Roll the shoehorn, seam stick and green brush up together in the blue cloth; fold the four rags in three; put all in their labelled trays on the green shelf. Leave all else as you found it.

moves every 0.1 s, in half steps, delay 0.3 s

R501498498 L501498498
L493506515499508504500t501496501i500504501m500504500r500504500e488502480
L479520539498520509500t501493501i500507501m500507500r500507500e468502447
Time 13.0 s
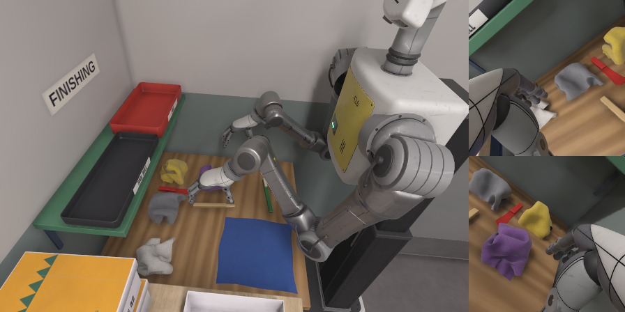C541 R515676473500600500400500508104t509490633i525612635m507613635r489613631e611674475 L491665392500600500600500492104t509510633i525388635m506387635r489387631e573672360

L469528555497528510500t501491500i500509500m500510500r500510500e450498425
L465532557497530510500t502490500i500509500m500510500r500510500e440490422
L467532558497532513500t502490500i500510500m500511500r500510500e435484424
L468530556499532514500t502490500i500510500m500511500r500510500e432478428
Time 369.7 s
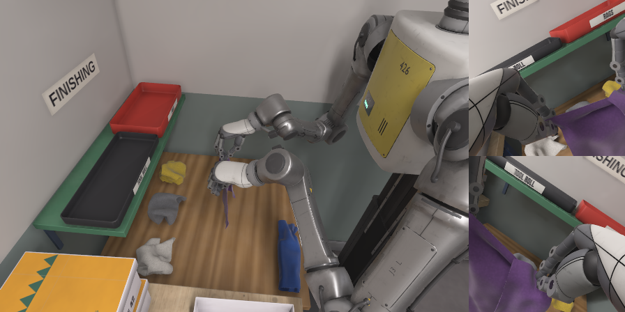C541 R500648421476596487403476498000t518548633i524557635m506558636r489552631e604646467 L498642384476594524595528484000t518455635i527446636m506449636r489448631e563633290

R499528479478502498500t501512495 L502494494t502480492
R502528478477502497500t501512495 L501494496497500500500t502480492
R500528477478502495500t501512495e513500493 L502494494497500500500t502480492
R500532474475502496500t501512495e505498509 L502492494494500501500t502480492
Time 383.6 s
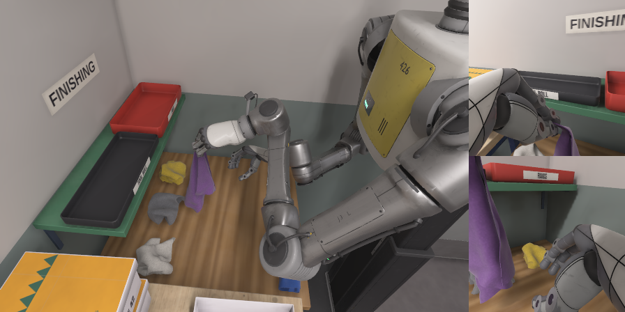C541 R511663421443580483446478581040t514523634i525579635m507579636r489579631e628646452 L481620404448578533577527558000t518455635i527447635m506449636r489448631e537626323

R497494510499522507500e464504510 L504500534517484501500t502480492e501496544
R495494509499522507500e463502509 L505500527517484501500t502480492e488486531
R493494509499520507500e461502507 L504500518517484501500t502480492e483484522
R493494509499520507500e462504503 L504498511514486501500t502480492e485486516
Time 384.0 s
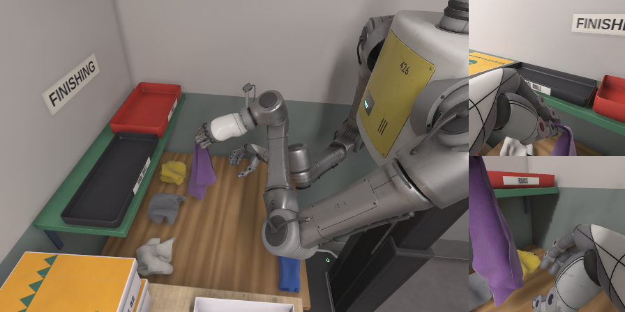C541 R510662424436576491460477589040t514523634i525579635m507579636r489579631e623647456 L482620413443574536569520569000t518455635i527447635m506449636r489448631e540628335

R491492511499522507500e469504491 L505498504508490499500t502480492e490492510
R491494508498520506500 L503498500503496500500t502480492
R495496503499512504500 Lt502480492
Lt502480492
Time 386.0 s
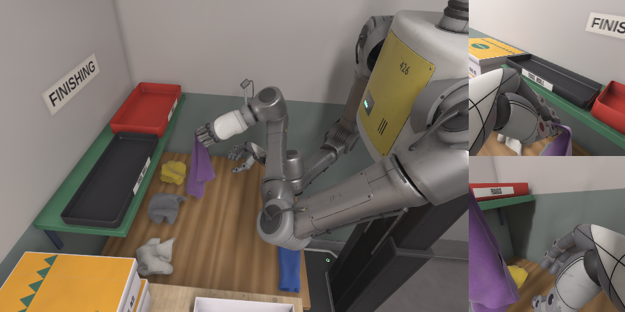C541 R507660428429571506483476596040t514523634i525579635m507579636r489579631e613648454 L482620416438569537560512579000t518455635i527447635m506449636r489448631e537625340

Lt502480492
Lt502480492
Lt502480492
Lt502480492
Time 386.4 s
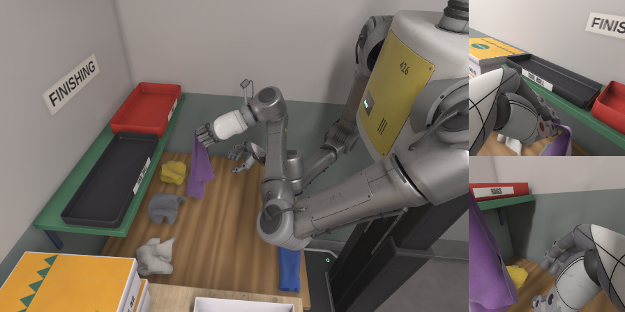C541 R507660428429571506483476596040t514523634i525579635m507579636r489579631e613648454 L482620416438569537560512579000t518455635i527447635m506449636r489448631e537625340

Lt502480492
Lt502480492
Lt502480492
Lt502480492
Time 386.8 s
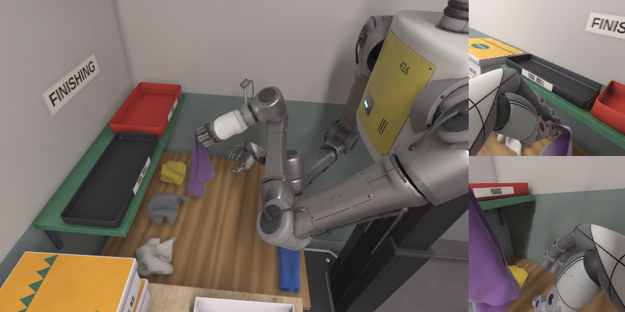C541 R507660428429571506483476596040t514523634i525579635m507579636r489579631e613648454 L482620416438569537560512579000t518455635i527447635m506449636r489448631e537625340

Lt502480492
Lt502480492
Lt502480492
Lt502480492
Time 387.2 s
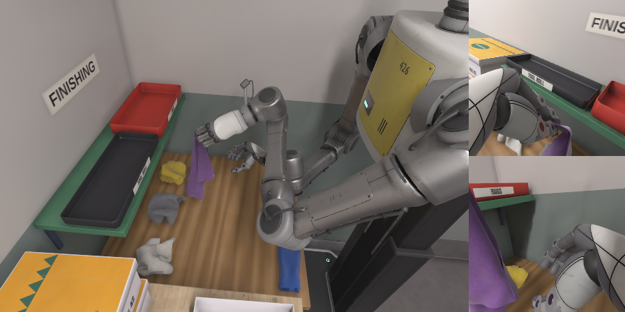C541 R507660428429571506483476596040t514523634i525579635m507579636r489579631e613648454 L482620416438569537560512579000t518455635i527447635m506449636r489448631e537625340

Lt502480492
Lt502480492
Lt502480492
Lt502480492
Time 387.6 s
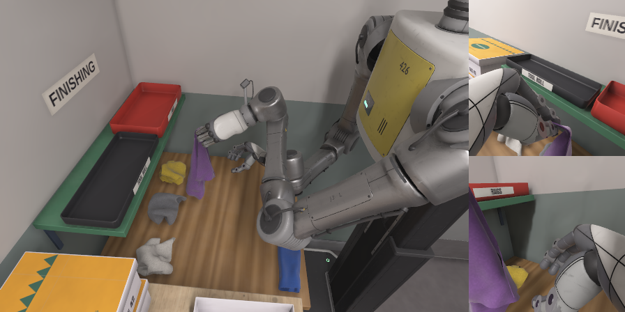C541 R507660428429571506483476596040t514523634i525579635m507579636r489579631e613648454 L482620416438569537560512579000t518455635i527447635m506449636r489448631e537625340

Lt502480492
Lt502480492
R504502498500498497500 Lt502480492
R505508497503492490500 Lt502480492
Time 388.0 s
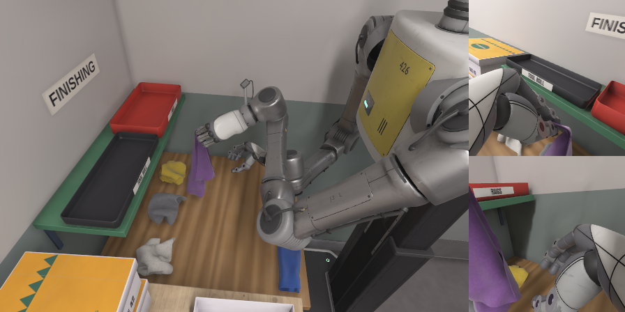C541 R507660428429571506483476596040t514523634i525579635m507579636r489579631e613648454 L482620416438569537560512579000t518455635i527447635m506449636r489448631e537625340

R509518495506484479500e510498503 Lt502480492
R515526494511474470500e519498502 Lt502480492
R523532490514464463500e526498505 Lt502480492
R528536487515456458500e529498508 Lt502480492
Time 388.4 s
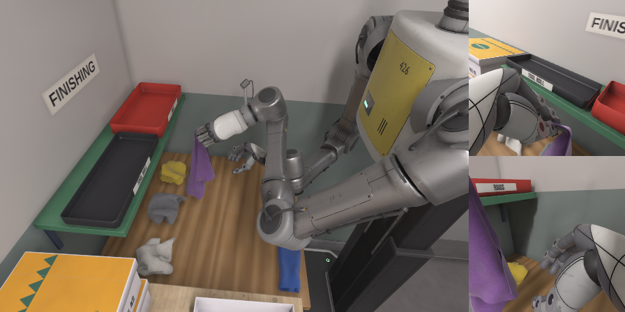C541 R508661428432573504480476595040t514523634i525579635m507579636r489579631e613648455 L482620416438569537560512579000t518455635i527447635m506449636r489448631e537625340

R534536486516448457500e533496506 Lt502480492
R537534486518442458500e537494509 Lt502480492
R539528483518438464500e537494509 Lt502480492
R539522483518436468500e537494509 Lt502480492
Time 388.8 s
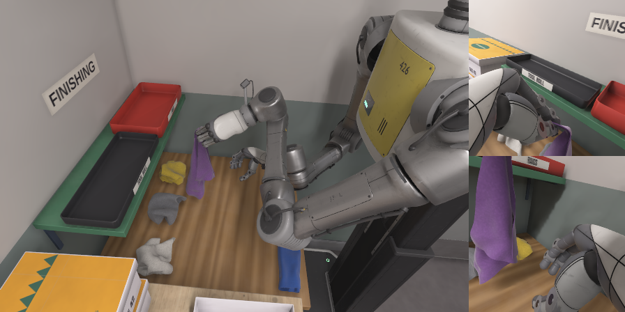C541 R513670425456590497447477582040t514523634i525579635m507579636r489579631e619647456 L482620416438569537560512579000t518455635i527447635m506449636r489448631e537625340

R538516484517438475500e536494506 Lt502480492
R535510484514442483500e533492506 Lt502480492
R530504488511448489500e528492507 Lt502480492
R525500491511458493500e523494506 Lt502480492
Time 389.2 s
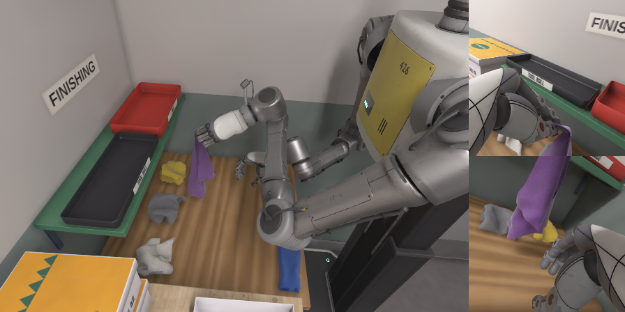C541 R522676422482598496413486547040t514523634i525579635m507579636r489579631e627646457 L482620416438569537560512579000t518455635i527447635m506449636r489448631e537625340

R518498494508470496500e516496502 Lt502480492
R511500496504482498500e509498502 Lt502480492
R505498497 Lt502480492
Lt502480492
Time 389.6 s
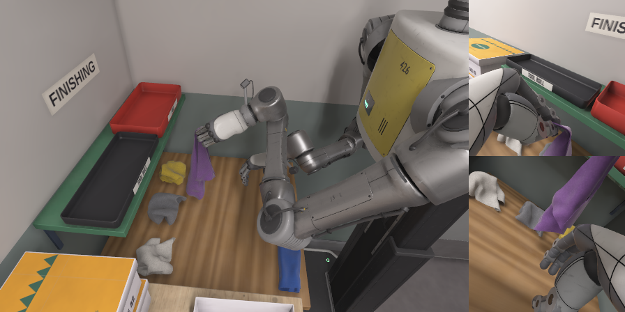C541 R528678420491600500401491513040t514523634i525579635m507579636r489579631e633644459 L482620416438569537560512579000t518455635i527447635m506449636r489448631e537625340

Lt502480492
Lt502480492
Lt502480492
L506498499t502480492
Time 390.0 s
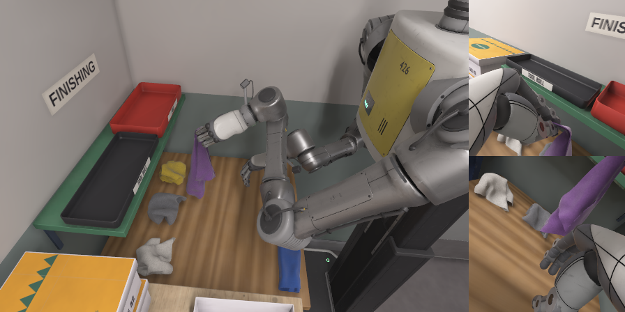C541 R529677420491600501401491508040t514523634i525579635m507579636r489579631e634644459 L482620416438569537560512579000t518455635i527447635m506449636r489448631e537625340

L515498507497508500500t502480492
L525498517492516501500t502480492
L531498519489518501500t502480492
L531498519489518501500t502480492
L530500516489520501500t502480492
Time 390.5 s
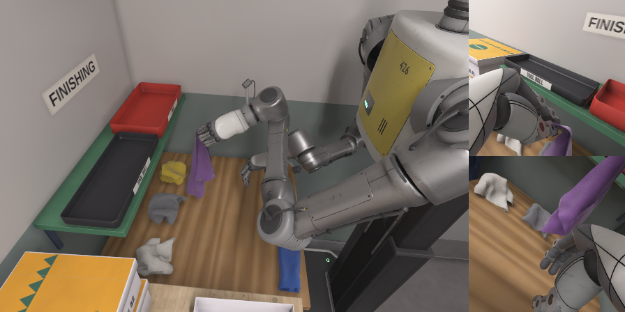C541 R529678420492600501401491508040t514523634i525579635m507579636r489579631e634644459 L483620417440570538563513576000t518455635i527447635m506449636r489448631e537625340

L526502513489520501500t502480492e487492487
L523502510489520501500t502480492
L521500509489520501500t502480492
L519502508489520501500t502480493
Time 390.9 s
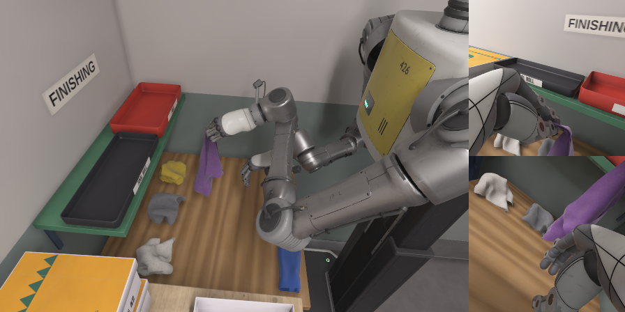C541 R529678420491600500401491508040t514523634i525579635m507579636r489579631e634644459 L490621422444573540573520566000t518455635i527447635m506449636r489448631e536625340

L519502505489520501500t502480493
L516504502489520501500t502480492
L513504503489520501500t502480492
L512504501489520501500t502480492e483486476
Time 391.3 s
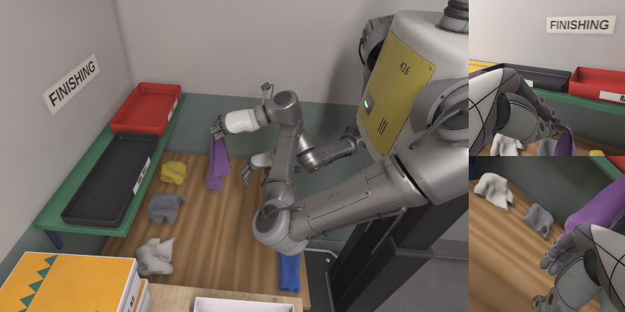C541 R529678420491600501401491508040t514523634i525579635m507579636r489579631e634644459 L494622424449575541581526553000t518455635i527447636m506449636r489448631e534623337

L510504500489520501500t502480492e481484475
L508504499490520503500t502481492e483486474
L507506498490520500500t502481492
L506506499490520500500t502481492
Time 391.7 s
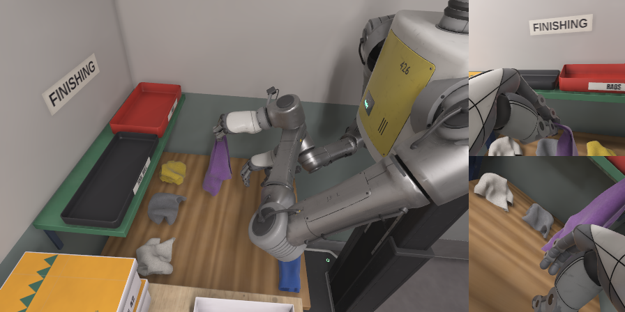C541 R529677420491600501401491508040t514523634i525579635m507579636r489579631e634644459 L496623425454578542587531538000t518454635i527446636m506449636r489448631e532621333

L504508498489520501500t502480493
L501516493490518500500t502480493
L497526485491516498500t502480493e491486460
L494540472494514498500t502481492e497488446
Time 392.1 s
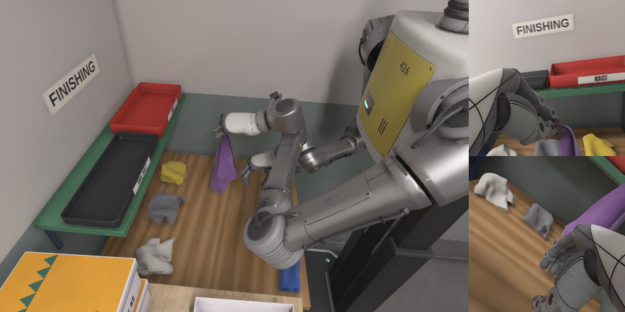C541 R529677420491600501401491508040t514523634i525579635m507579636r489579631e634644459 L497625425460581542591534523000t518454635i527447635m506449636r489448631e528619328

L490552461494514498500t502481492e501492434
L487562452492514497500t502481492e507494427
L485564448491514498500t502481493e508490425
L485564448491514498500t502481493e509486428
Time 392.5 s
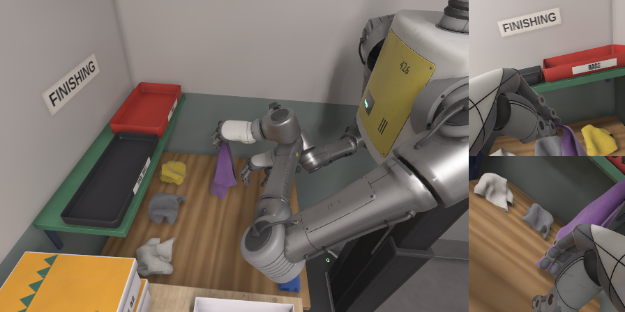C541 R529678420492600501401491508040t514523634i525579635m507579636r489579631e634644459 L496632421465584541593534510000t518454635i527446636m506449636r489448631e527616320

L485562448492512497500t502481493e509484433
L483554451492510497500t502481492
L483548456492510497500t502481492
L482544458492510497500t502481493
